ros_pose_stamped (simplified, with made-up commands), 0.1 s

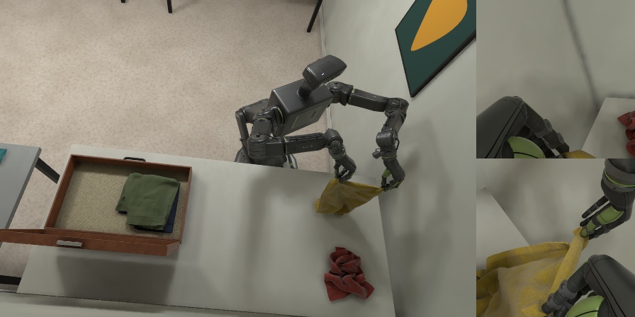R 465 -92 364, 34 -24 -91, 55 84 -2, 1, tips 16 37 125, 22 52 126, 4 53 125, -12 47 122, -27 49 110. L 601 68 366, 32 -24 -92, -93 -24 -27, 0, tips 15 -39 125, 21 -53 126, 1 -50 126, -12 -47 122, -28 -49 109. Base. Camera 639 -827 1516, -34 28 -90, 46 88 10
right_pose: {position: {x: 0.4646, y: -0.0916, z: 0.3639}, orientation: {x: 0.277, y: 0.937, z: -0.068, w: 0.199}}
right_gripper: {position: 0.0009}
right_thumb: {thumb_x: 0.0164, thumb_y: 0.0366, thumb_z: 0.1248}
right_index: {index_x: 0.0217, index_y: 0.0524, index_z: 0.1263}
right_middle: {middle_x: 0.0042, middle_y: 0.0526, middle_z: 0.1245}
right_ring: {ring_x: -0.0125, ring_y: 0.0472, ring_z: 0.1218}
right_little: {little_x: -0.0274, little_y: 0.0494, little_z: 0.1096}
left_pose: {position: {x: 0.6006, y: 0.0678, z: 0.3657}, orientation: {x: -0.761, y: 0.616, z: -0.204, w: 0.010}}
left_gripper: {position: 0.0000}
left_thumb: {thumb_x: 0.0149, thumb_y: -0.0387, thumb_z: 0.1250}
left_index: {index_x: 0.0214, index_y: -0.0534, index_z: 0.1263}
left_middle: {middle_x: 0.0015, middle_y: -0.0497, middle_z: 0.1262}
left_ring: {ring_x: -0.0124, ring_y: -0.0468, ring_z: 0.1218}
left_little: {little_x: -0.0276, little_y: -0.0491, little_z: 0.1087}
base: {forward: 0.0000, left: 0.0000, turn_left: 0.000}

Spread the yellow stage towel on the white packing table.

right_pose: {position: {x: 0.4720, y: -0.1073, z: 0.3974}, orientation: {x: 0.270, y: 0.931, z: -0.082, w: 0.230}}
right_gripper: {position: 0.0000}
right_thumb: {thumb_x: 0.0197, thumb_y: 0.0728, thumb_z: 0.1066}
right_index: {index_x: 0.0185, index_y: 0.0288, index_z: 0.1151}
right_middle: {middle_x: 0.0043, middle_y: 0.0459, middle_z: 0.1213}
right_ring: {ring_x: -0.0124, ring_y: 0.0471, ring_z: 0.1219}
right_little: {little_x: -0.0273, little_y: 0.0494, little_z: 0.1096}
left_pose: {position: {x: 0.6005, y: 0.0589, z: 0.4001}, orientation: {x: -0.760, y: 0.604, z: -0.238, w: 0.014}}
left_thumb: {thumb_x: 0.0200, thumb_y: -0.0764, thumb_z: 0.1058}
left_index: {index_x: 0.0190, index_y: -0.0322, index_z: 0.1160}
left_middle: {middle_x: 0.0047, middle_y: -0.0388, middle_z: 0.1192}
left_ring: {ring_x: -0.0124, ring_y: -0.0471, ring_z: 0.1218}
left_little: {little_x: -0.0275, little_y: -0.0496, little_z: 0.1092}
base: {forward: -0.0001, left: 0.0001, turn_left: 0.000}
